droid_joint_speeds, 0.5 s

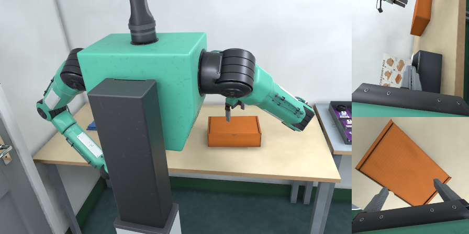R joints 41 32 -54 92 44 -87 -15, 620 -192 164, 18 2 -98, 85 -50 15, 110. L joints 32 51 -121 105 -86 -80 44, 335 213 96, 91 -41 -7, -8 0 -100, 0. Torso joints 825. Base. Camera -703 -342 925, 82 29 -50, 29 -95 -9

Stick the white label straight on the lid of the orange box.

[0.05, -0.26, 0.25, -0.18, -0.12, -0.24, 1.11, 0.00, 0.13, -0.08, 0.12, 0.35, 0.32, 0.04, -0.42, 1.00, -0.001, 0.000, 0.000, 0.000]
